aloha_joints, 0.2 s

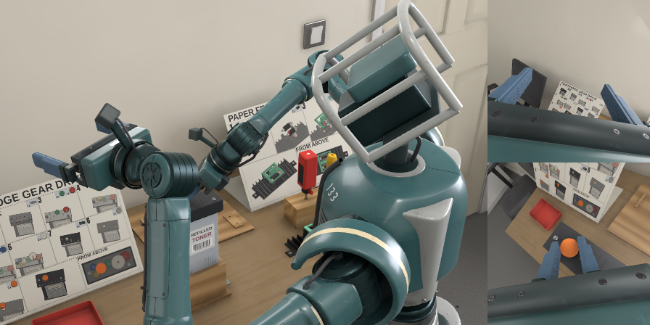R joints 104 46 -109 121 -126 57 79, 508 -119 310, 63 22 -75, 22 -97 -10, 28. L joints 70 59 -10 119 -113 77 29, 474 295 679, 95 -30 -11, -30 -95 7, 110. Torso joints 445. Base. Camera -97 1033 1184, 32 -80 -52, -93 -37 0
[1.224, 1.035, -0.181, 2.080, -1.965, 1.338, 0.511, 1.00, 1.817, 0.805, -1.905, 2.118, -2.201, 0.993, 1.378, 0.25, 0.445, 0.000, 0.000, 0.000]

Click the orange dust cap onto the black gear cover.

[1.221, 1.036, -0.179, 2.079, -1.964, 1.336, 0.510, 1.00, 1.832, 0.765, -1.907, 2.084, -2.135, 1.025, 1.340, 0.13, 0.445, 0.000, 0.000, 0.000]
